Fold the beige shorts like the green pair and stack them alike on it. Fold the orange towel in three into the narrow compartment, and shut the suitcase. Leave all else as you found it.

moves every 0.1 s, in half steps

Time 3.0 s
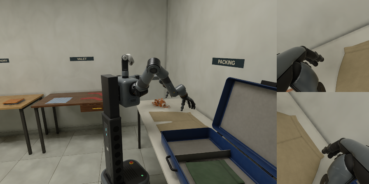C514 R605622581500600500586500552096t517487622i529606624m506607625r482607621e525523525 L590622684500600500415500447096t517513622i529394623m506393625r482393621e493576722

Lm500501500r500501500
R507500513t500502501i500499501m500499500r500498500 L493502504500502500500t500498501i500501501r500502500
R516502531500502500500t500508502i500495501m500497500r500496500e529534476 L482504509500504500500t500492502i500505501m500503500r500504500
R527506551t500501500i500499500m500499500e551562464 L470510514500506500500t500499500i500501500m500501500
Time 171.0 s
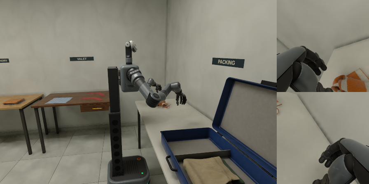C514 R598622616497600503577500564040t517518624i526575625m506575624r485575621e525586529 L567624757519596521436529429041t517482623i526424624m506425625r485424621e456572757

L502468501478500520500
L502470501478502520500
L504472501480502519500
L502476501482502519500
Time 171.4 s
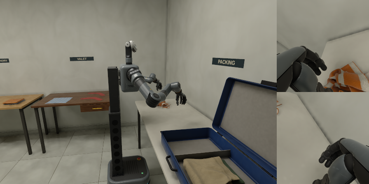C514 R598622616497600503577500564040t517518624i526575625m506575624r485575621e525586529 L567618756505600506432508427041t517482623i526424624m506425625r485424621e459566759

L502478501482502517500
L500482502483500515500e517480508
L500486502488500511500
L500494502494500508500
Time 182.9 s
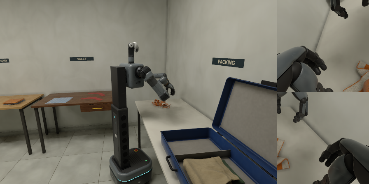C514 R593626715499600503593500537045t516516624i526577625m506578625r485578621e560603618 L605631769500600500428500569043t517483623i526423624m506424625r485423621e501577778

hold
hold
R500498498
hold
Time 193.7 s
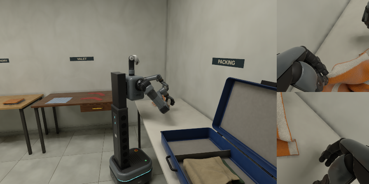C514 R594659715499600503593500537045t516516624i526577625m506578625r485578621e560634617 L593631787499600500407499536000t518455620i525440625m506440625r487448621e484599791

L489478515502490500500
L492486510502492500500
hold
hold
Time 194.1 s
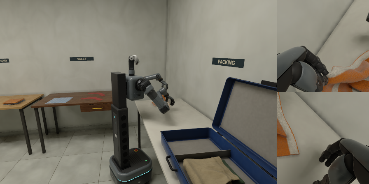C514 R594659715499600503593500537045t516516624i526577625m506578625r485578621e560634617 L592628789500600501405499531000t518455620i525440625m506440625r487448621e482598793

hold
hold
hold
hold
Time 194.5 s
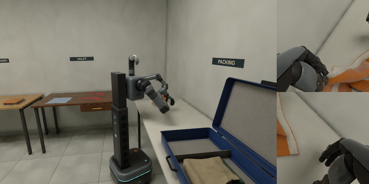C514 R594659715499600503593500537045t516516624i526577625m506578625r485578621e560634617 L592629789500600501405499532000t518455620i525440625m506440625r487448621e482598792

hold
hold
hold
hold
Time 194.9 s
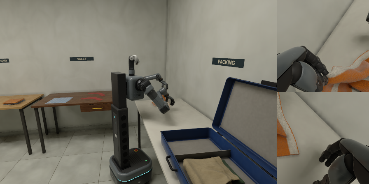C514 R594659715499600503593500537045t516516624i526577625m506578625r485578621e560634617 L592629789500600500405499532000t518455620i525440625m506440625r487448621e482598792

hold
hold
R502500516500512500500t500499500i500501500m500501500r500501500
R505500534498522500500t500498500i500502500r500502500
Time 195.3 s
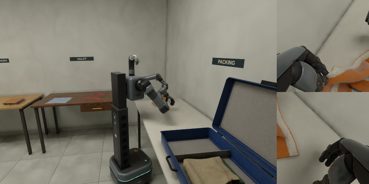C514 R594659717499600503595500531045t516516624i526578625m506578625r485578621e560635619 L592628788500600501405499532000t518455620i525440625m506440625r487448621e482598792

R506500548496530499500
R506502554496536499500i500502500m500501500
R507504558498538500500m500501500r500501500
R507506558498538500500t501498500m500502500r500501500
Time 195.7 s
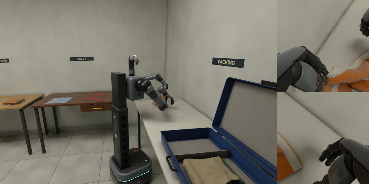C514 R596660729498600501600502506048t516515624i527580625m506579625r484580621e560635637 L592629789500600501405499532000t518455620i525440625m506440625r487448621e482598792

R506508554498536500500i500501500
R505512552498532500500r500501500
R503520551500530498500
R502530547501528498500
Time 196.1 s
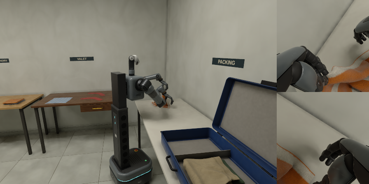C514 R597663740499600500598501481051t517513624i527580625m506581625r484580621e557632655 L592629789500600501405499532000t518455620i525440625m506440625r487448621e482598792

R500540533502520500500
R501546518500512500500
R501544506e496500507
R500536502
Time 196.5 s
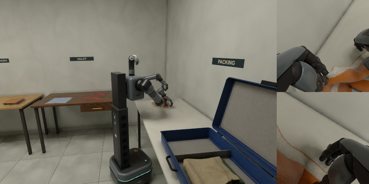C514 R597673744499600500596501474051t517513624i527580625m506581625r484581621e554631662 L592629789500600501405499532000t518455620i525440625m506440625r487448621e482598792

R500522500
hold
R500500498
hold
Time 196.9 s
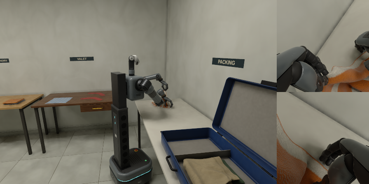C514 R597675744499600500597501474051t517513624i527580625m506581625r484581621e554631662 L592629789500600500405499532000t518455620i525440625m506440625r487448621e482598792

hold
R500502500
R500506500
R500508500
R500508500
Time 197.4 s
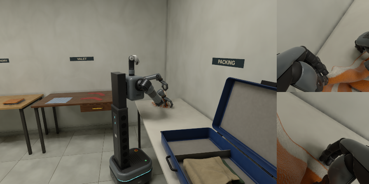C514 R597675744499600500597501474051t517513624i527580625m506581625r484581621e554631662 L592629789500600500405499532000t518455620i525440625m506440625r487448621e482598792

R500508500
hold
Rt500501500
hold
R500508498
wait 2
Rt500502500i500498500m500498500r500498500
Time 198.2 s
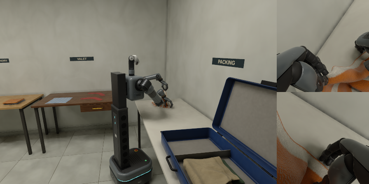C514 R597676744498600501597502474051t517513624i527580625m506581625r484580621e554631662 L592628789500600501405499532000t518455620i525440625m506440625r487448621e482598792

R498508499t500505500m500499500r501494500
Rt500502500m500498500r500498500
R498508500t500505500i500497500r500495500
R498508499t501517497i499491499m500495499
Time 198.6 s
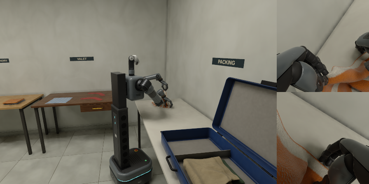C514 R596676744498600501597502474046t516515624i526577625m506579625r485576621e554631662 L592628789500600501405500532000t518455620i525440625m506440625r487448621e482598792

R496508499t503530493i499483497m500491498r500496500
Rt504537488i498480495m500488497r500496500
R498506500t503527491i499483496m500488498r501494500
R496504501t501512497i499490498m500491499r501492500
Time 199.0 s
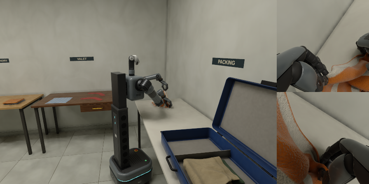C514 R596676744498600500596502474004t519544617i525563622m506566622r485570621e553632662 L592629789500600500405499532000t518455620i525440625m506440625r487448621e482598792

Rt500501501i500494499m500495500r501493500
R494506501t500498502i500495500m500497501r501493500
Rt499495503i500496500r500495500
R494508501t499494503i500497500r500496500
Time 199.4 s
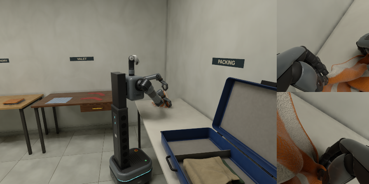C514 R595676744499600500596501474005t518542620i525563624m506564624r486562621e553632662 L592628788500600501405499532000t518455620i525440625m506440625r487448621e482598793

Rt499494503r500497500
R494508501t499496502i500497500m500498500r500497500
R492508502500500502500
Rt500500501i500495499m500498500
